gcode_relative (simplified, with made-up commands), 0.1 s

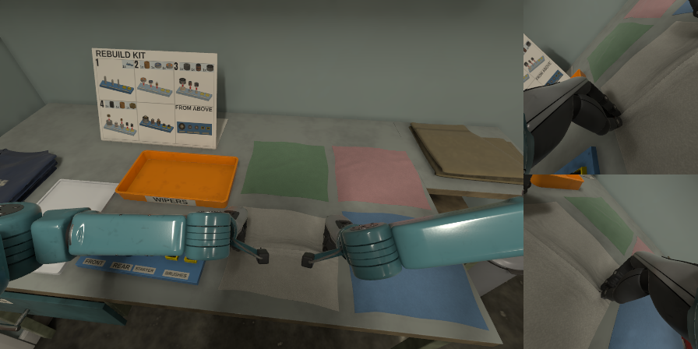R 460 -109 16, 0 0 -100, 100 0 0, 0, tips 14 39 125, 22 48 125, 3 49 125. L 458 100 14, 0 0 -100, -100 0 0, 1, tips 16 -33 124, 21 -46 124, 5 -52 124. Base. Head 7 45. Camera 158 10 541, 71 9 -70, 12 -99 0

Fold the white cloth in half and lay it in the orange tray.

T1 G91 G1 X0.0 Y0.0 Z3.0
T2 G91 G1 X0.9 Y0.0 Z2.1 A0.0 B0.0 C0.0 S0.0
